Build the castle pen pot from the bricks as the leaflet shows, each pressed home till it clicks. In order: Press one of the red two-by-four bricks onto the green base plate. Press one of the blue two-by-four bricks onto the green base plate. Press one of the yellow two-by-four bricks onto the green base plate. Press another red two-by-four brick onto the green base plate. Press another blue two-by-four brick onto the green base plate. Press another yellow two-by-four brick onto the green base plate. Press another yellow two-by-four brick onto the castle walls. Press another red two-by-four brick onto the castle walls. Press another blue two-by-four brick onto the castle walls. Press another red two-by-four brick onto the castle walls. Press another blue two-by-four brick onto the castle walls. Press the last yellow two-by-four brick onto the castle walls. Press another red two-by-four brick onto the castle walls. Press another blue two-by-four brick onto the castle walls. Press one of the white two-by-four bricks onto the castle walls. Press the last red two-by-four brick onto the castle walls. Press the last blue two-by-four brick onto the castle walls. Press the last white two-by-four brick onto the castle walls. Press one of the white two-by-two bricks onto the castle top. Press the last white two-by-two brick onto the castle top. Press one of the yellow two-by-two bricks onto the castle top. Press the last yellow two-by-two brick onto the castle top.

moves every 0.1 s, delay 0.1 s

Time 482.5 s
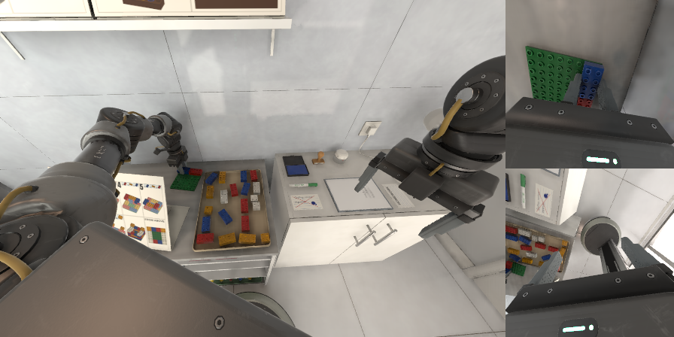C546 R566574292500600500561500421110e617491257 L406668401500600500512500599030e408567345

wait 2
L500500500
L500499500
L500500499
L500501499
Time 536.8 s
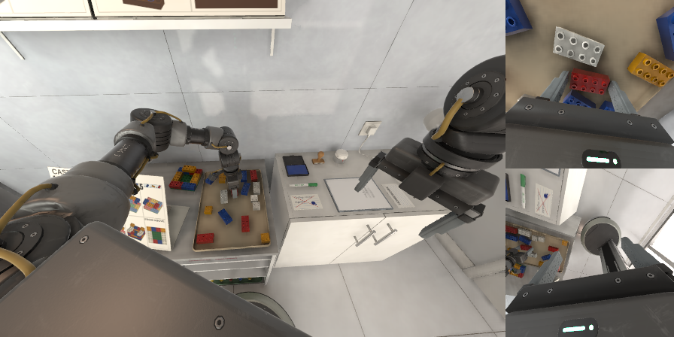C546 R566574292500600500561500421110e617491257 L475669371500600500474500597074e427570350

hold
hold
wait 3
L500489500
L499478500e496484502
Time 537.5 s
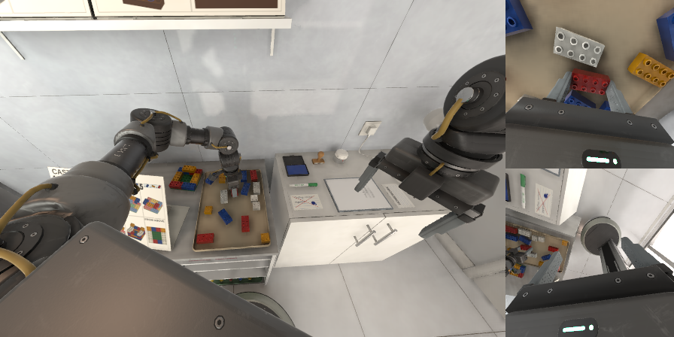C546 R566574292500600500561500421110e617491257 L475669371500600500474500597062e427570350

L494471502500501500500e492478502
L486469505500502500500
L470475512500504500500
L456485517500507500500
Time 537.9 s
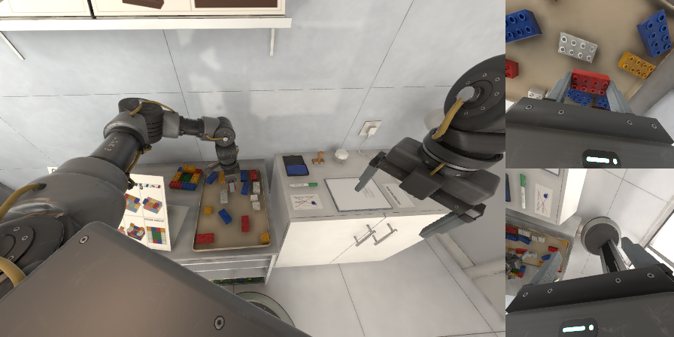C546 R566574292500600500561500421110e617490257 L472657372500600500475500597063e422561351

L447494520500508500500
L444498521500508500500
L445500521500508500500
L446500521500508501500e477495490
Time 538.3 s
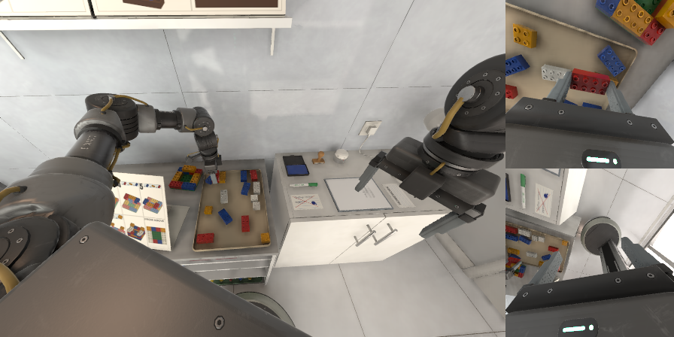C546 R566574292500600500561500421110e617490257 L451653379500600500486500599062e408558346

L445500521500509501500e481495491
L445499520501509500500e482496493
L445500521501508500500e486498493
L445501521501508500500e491499496
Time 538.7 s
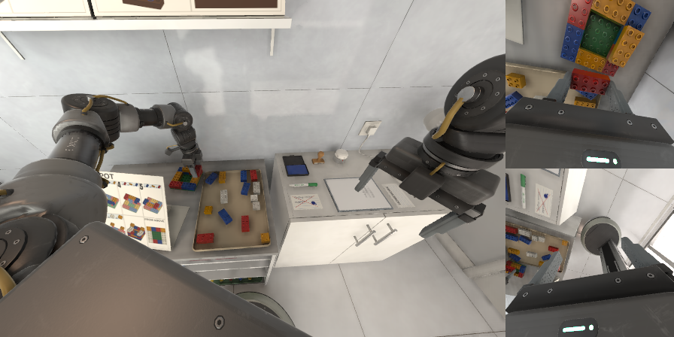C546 R566574292500600500561500421110e617491257 L427654388500600499499501600062e398557342

L451500518500507501500
L460499515500506501500
L474501510501505501500
L487503506
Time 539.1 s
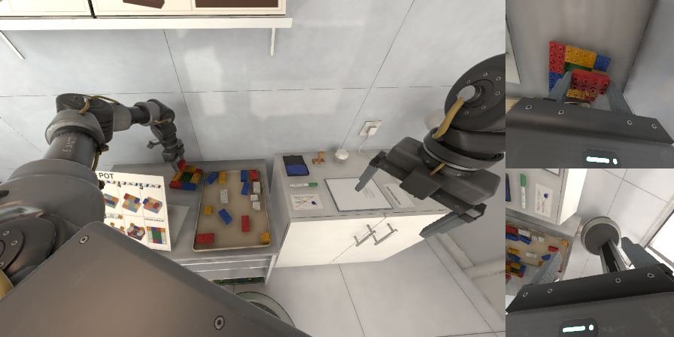C546 R566574292500600500561500421110e617490257 L406653396500600499510501600062e397556341

L495505502
L499507500
L500505500
L500503500
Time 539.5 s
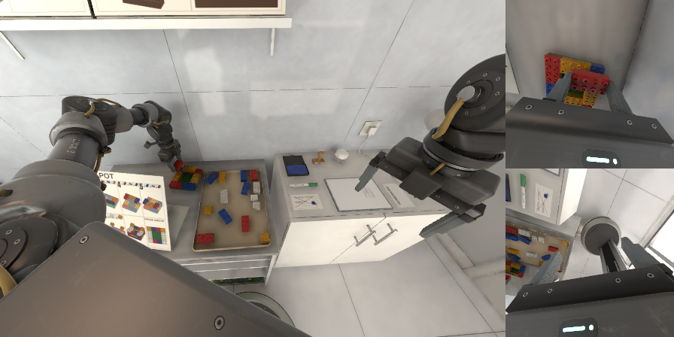C546 R566574292500600500561500421110e617490257 L402656397500600500512500599062e398558342

hold
hold
hold
L499503500
L498506500
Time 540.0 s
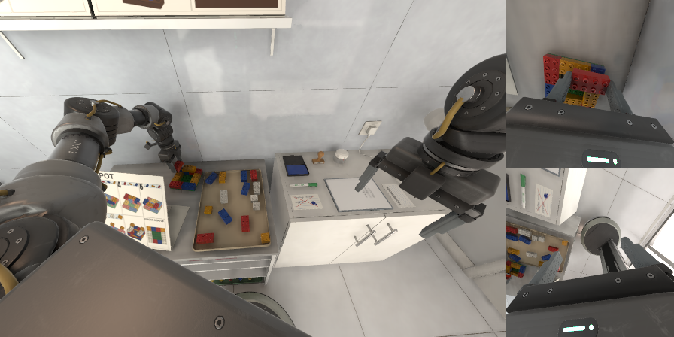C546 R566574292500600500561500421110e617490257 L402657397500600500512500599062e398559342

L500510499
L501512499
L501512500
L501509500
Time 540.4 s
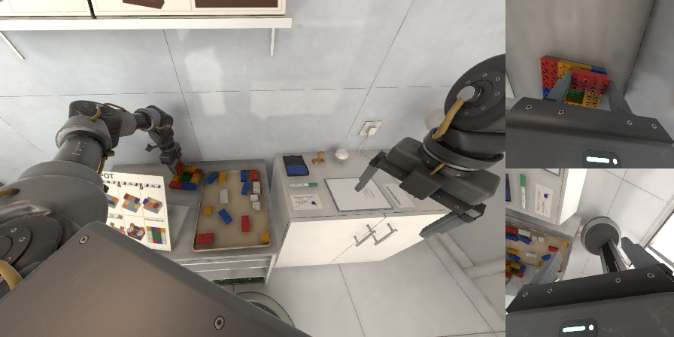C546 R566574292500600500561500421110e617490257 L401661397500600500512500599062e399561342

L500504500
L500502499
hold
hold
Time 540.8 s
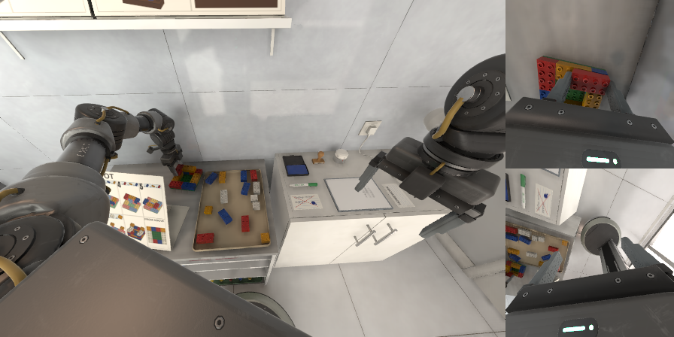C546 R566574292500600500561500421110e617490257 L402663397500600501512500599062e400563342

hold
L499508500
L499513500
L499514500
L499513500499500500500
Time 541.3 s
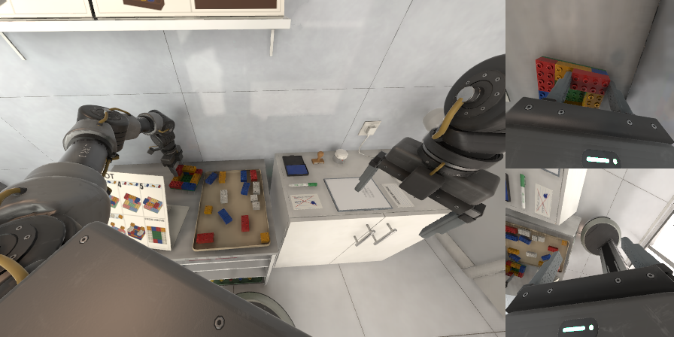C546 R566574292500600500561500421110e616491258 L401664398500600501512499599062e400564344

L499507500
L499502500
L499500500
hold
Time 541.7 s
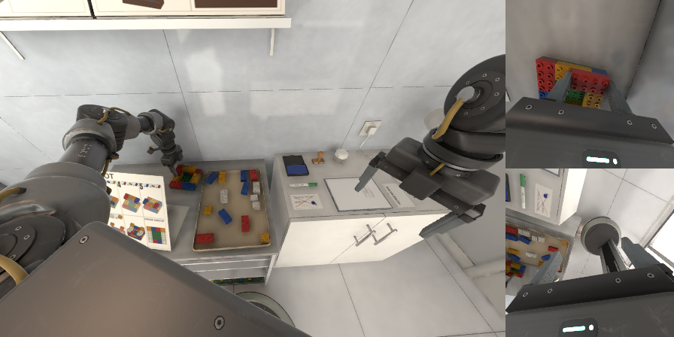C546 R566574292500600500561500421110e617490257 L402663397500600500512500599062e400564342

L500500499
hold
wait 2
L500500500500500500512
hold
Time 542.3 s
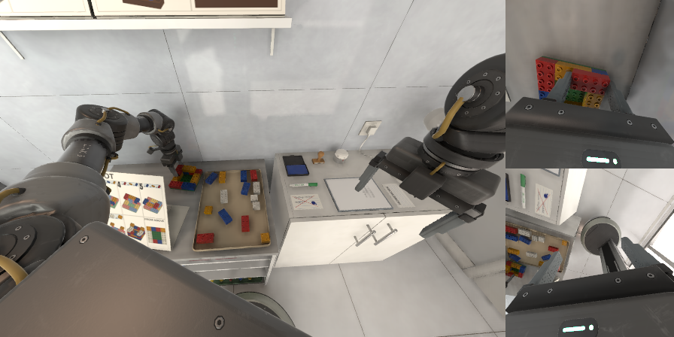C546 R566574292500600500561500421110e617490257 L402664397500600500512500599062e400563342

hold
hold
L500496500
L500486500
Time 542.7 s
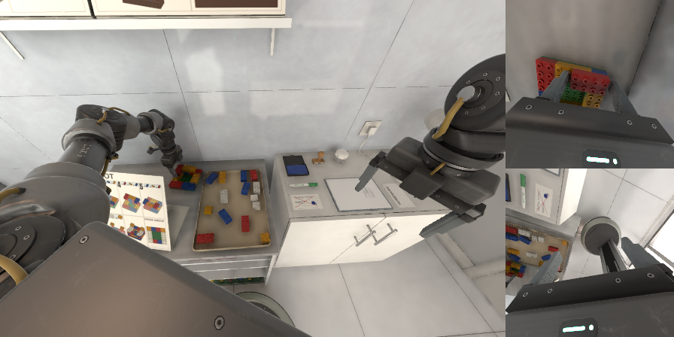C546 R566574292500600500561500421110e617490257 L402664397500600500512500599074e400564342

L502480499
L509482497
L520487494500500500496
L536494489500501500500
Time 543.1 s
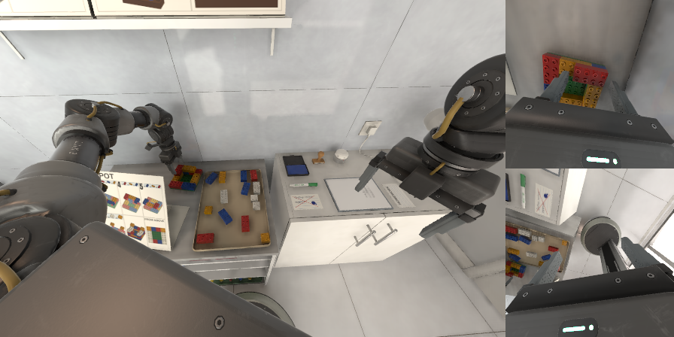C546 R566574292500600500561500421110e617490257 L403657397500600500512500599074e397559342

L549499485499502500500e506495502
L555500484e513495506
L556499484500501500500
L558500483500502500500
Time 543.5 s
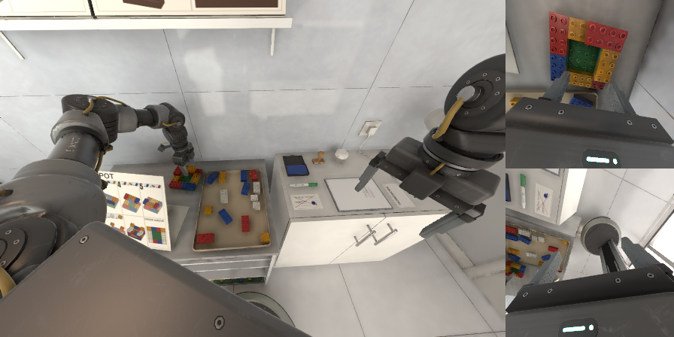C546 R566574292500600500561500421110e617490257 L422656391500600500514500599070e399557343

L558501482
L557500483500502499500
L556500483
L556500483499502500500e536500511
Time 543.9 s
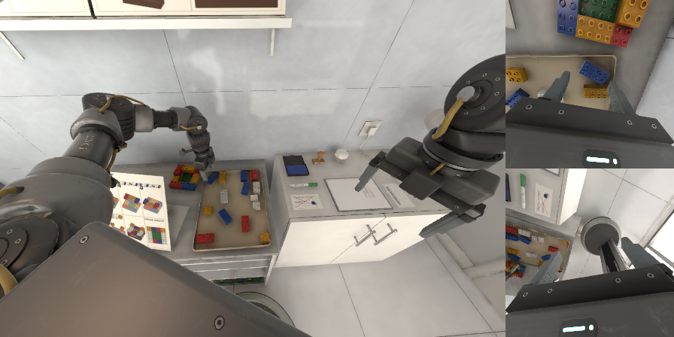C546 R566574292500600500561500421110e617490257 L447656384500600501516500599070e409558347

L558500483
L557499483500501500500
L555502483500502500500
L548504486
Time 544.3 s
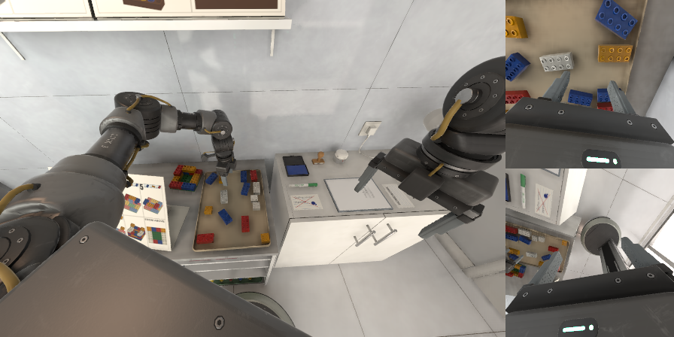C546 R566574292500600500561500421110e617491257 L472656377500600500518500598070e425559351

L539509489500501499500
L523514493
L511514496
L504510498
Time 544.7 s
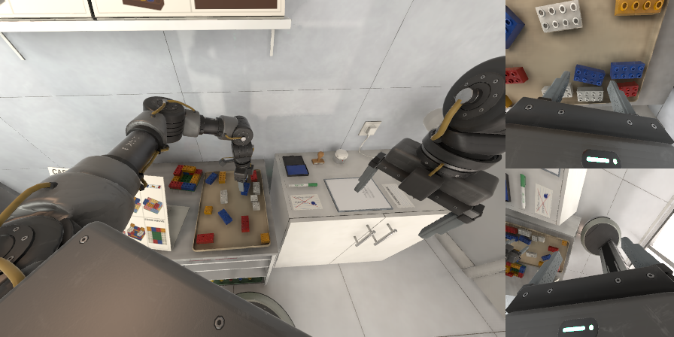C546 R566574292500600500561500421110e616491257 L489660373500600500520500598070e438563353

L501505500
hold
hold
L500503499
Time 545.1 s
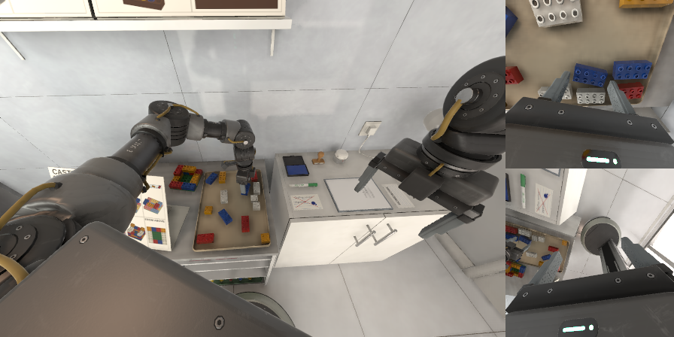C546 R566574292500600500561500421110e617491257 L490663373500600500520500598070e440565352

L500507500500501500500e503500500
L500512500
L500513500
L500511499
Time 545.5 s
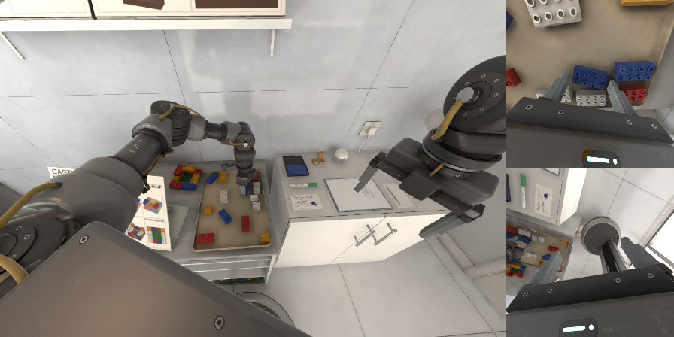C546 R566574292500600500561500421110e617491257 L490665373500600500521500598070e441566352

L500508500
hold
hold
L500500500500500500481
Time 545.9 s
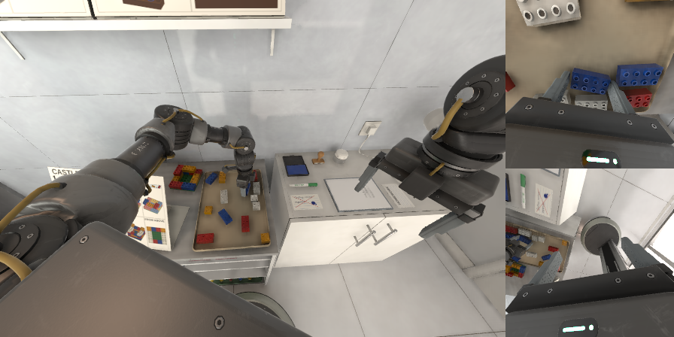C546 R566574292500600500561500421110e617490257 L490669372500600500521500598070e442568352

hold
L500500499
hold
hold
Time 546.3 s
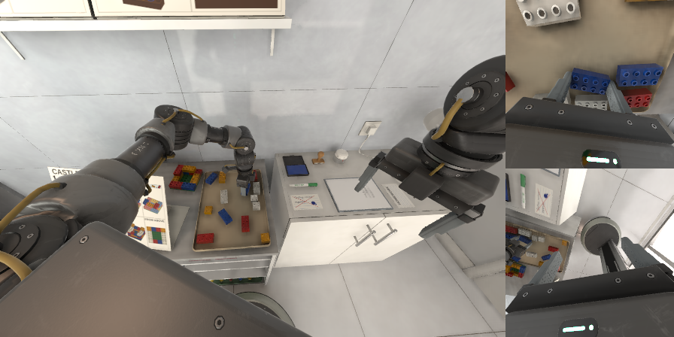C546 R566574292500600500561500421110e617491257 L490669372500600500521500598062e442568352

hold
L500489500
L499478500
L493471503
L485470505500499500500
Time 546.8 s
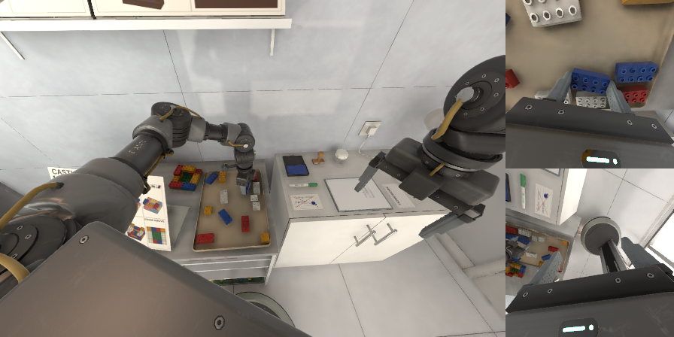C546 R566574292500600500561500421110e617491257 L490664372500600500521500598062e440565352

L469475511
L453485516500498500500
L444494520499498500500e460490495
L442498521499498500500
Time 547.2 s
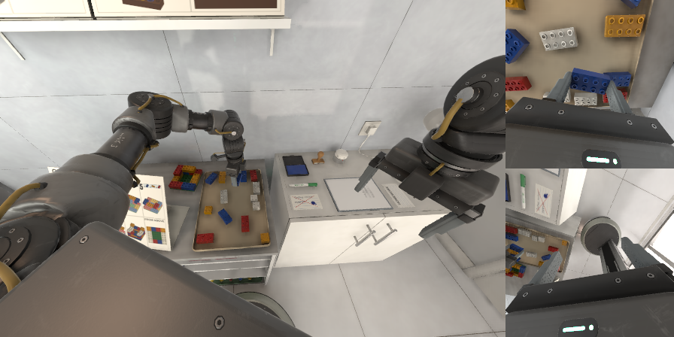C546 R566574292500600500561500421110e617491257 L477654377500600500519500598062e428559352

L442499521500498501500
L443500520501498501500
L444500520501498500500
L444500519500497500500
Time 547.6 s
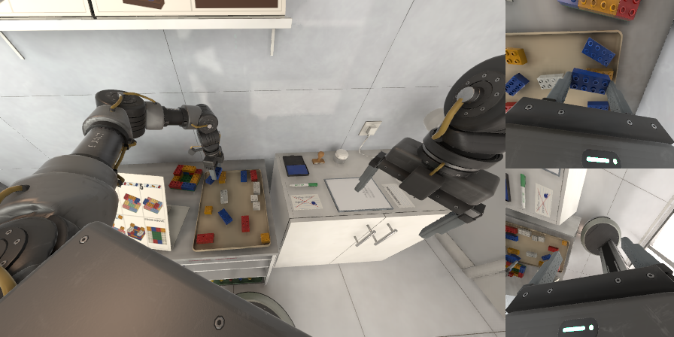C546 R566574292500600500561500421110e617490257 L452654385500600500516500599062e412557348

L448500518
L457500515e488497495
L472501510501499500500
L485502505
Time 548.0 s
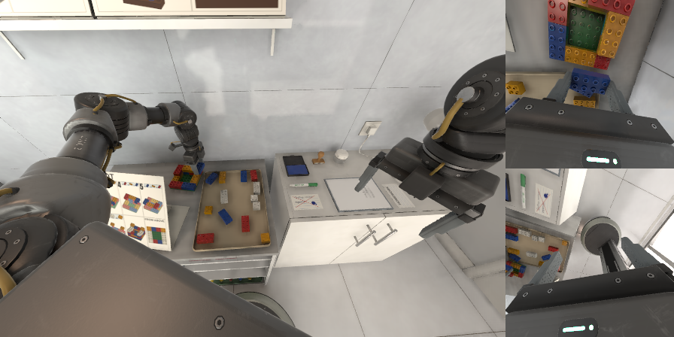C546 R566574292500600500561500421110e617490257 L430654392500600499514500599062e404556345

L495505502500499501500
L499507500
L500506500
hold
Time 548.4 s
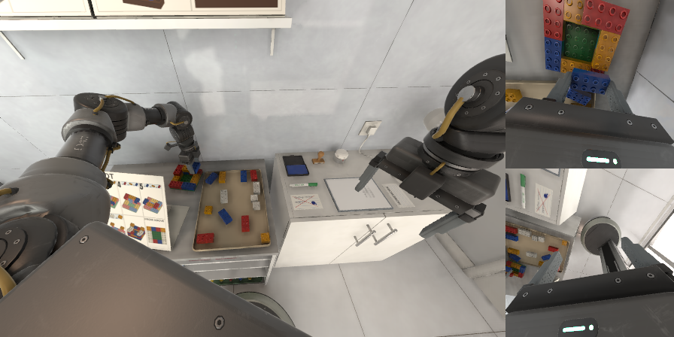C546 R566574292500600500561500421110e617490257 L426656394500600500512500599062e403557345

L501500500
hold
hold
hold
L501504500
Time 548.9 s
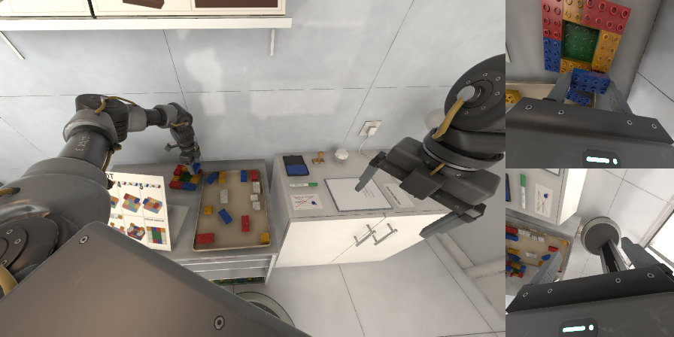C546 R566574292500600500561500421110e617490257 L426656394500600500512500599062e404558345

L501507500
L500510500
L499512500
L499511500
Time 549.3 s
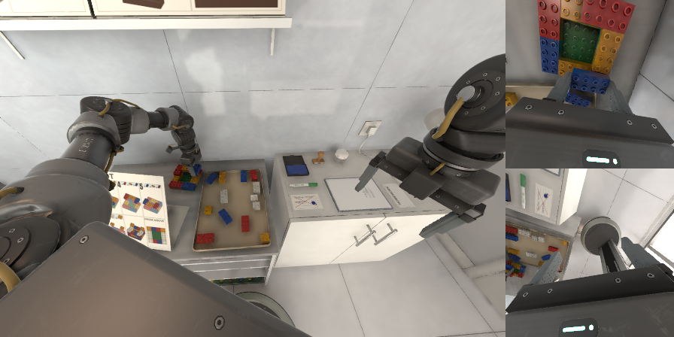C546 R566574292500600500561500421110e617490257 L426660394500600500512500599062e405559345

L499509500
L500505500
hold
hold
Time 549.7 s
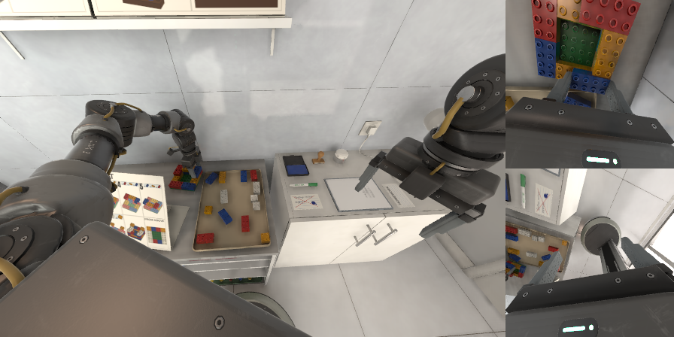C546 R566574292500600500561500421110e617490257 L426663394500600500512500599062e406562345

hold
L500507500
L500513500
L500515500
hold
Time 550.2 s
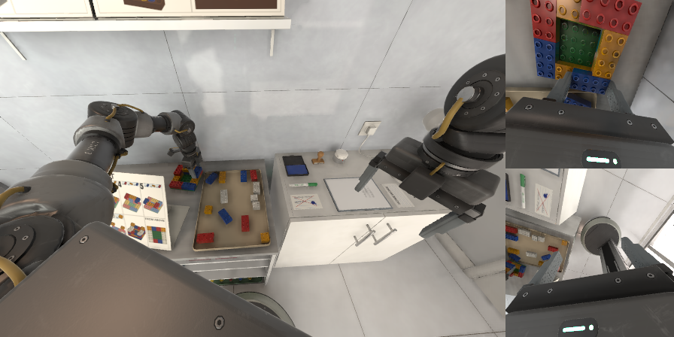C546 R566574292500600500561500421110e616491258 L425664395500600501512500599063e406563347

L500507500
L500501500
L500500500
hold
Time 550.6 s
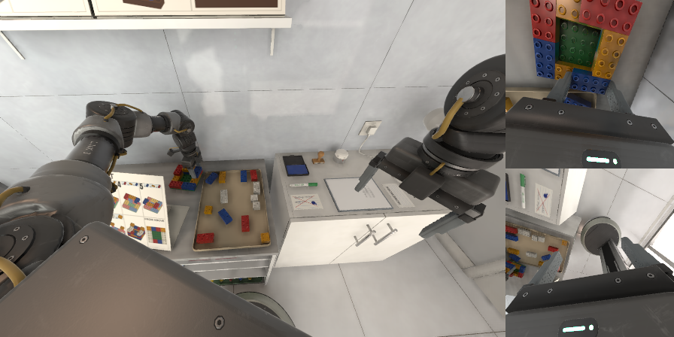C546 R566574292500600500561500421110e617490257 L426663394500600500512500599062e406562345

L500500499500501500500
hold
hold
L499500499499500500512
hold
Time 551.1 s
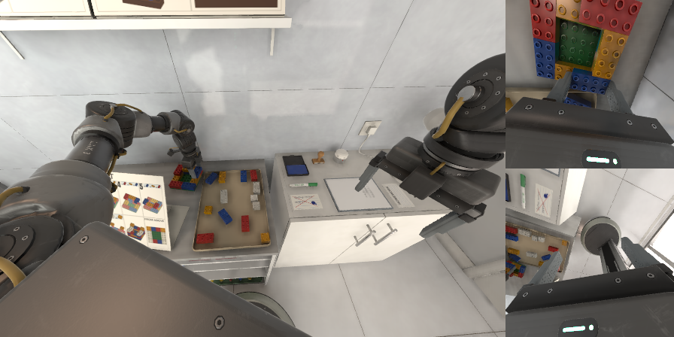C546 R566574292500600500561500421110e617490257 L426664394500600500513500599062e405562345

hold
L500500500
L500498500
L501489500
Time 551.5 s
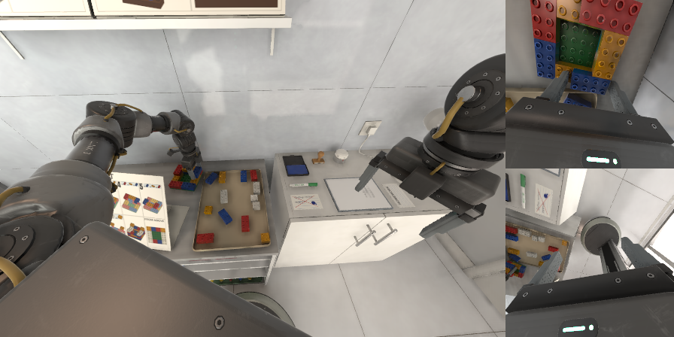C546 R566574292500600500561500421110e617490257 L426664394500600500513500599074e406562345

L502481500
L508481500501503500500
L517486499500509500468
L537492499500519500500
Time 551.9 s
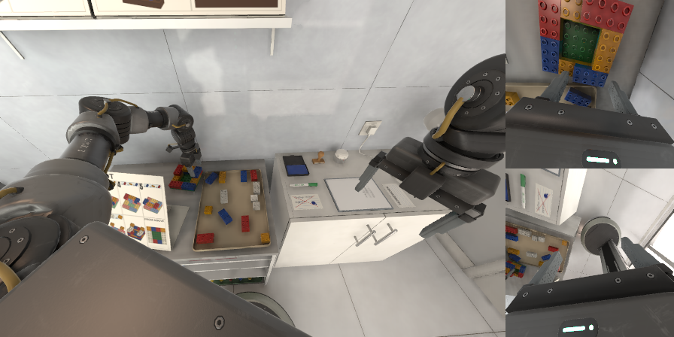C546 R566574292500600500561500421110e617490257 L427658394500600500515500599074e404559345

L555498499500527500500e535493514
L564500499500532500500
L567499499500534500500
L567500498500534500500
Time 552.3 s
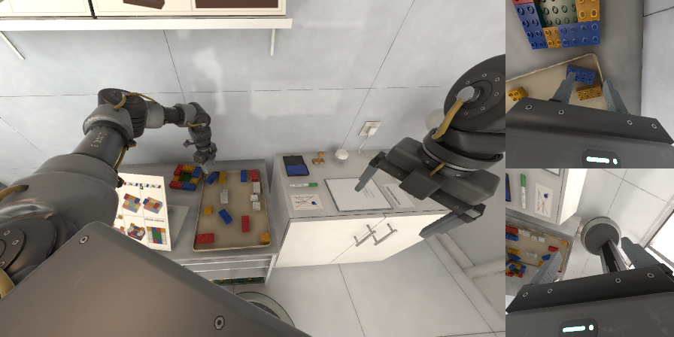C546 R566574292500600500561500421110e617490257 L448656394500600500549500587045e417556350

L566500498500533500500
L567500498500534500500
L566501499500533500500
L561503499500530500500
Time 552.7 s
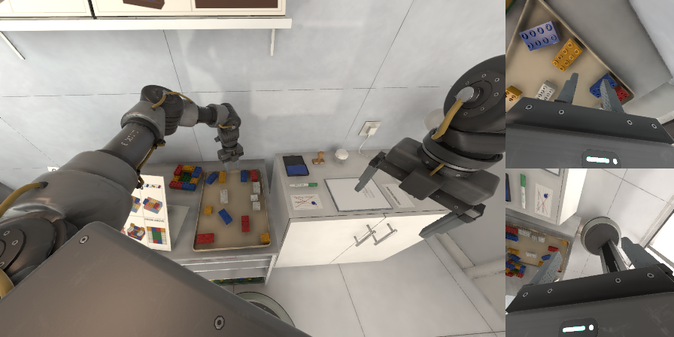C546 R566574292500600500561500421110e617490257 L477656394500600500586500552042e441556353

L551507499500525500500
L532512499500517499500
L517515500500509499500
L505512500
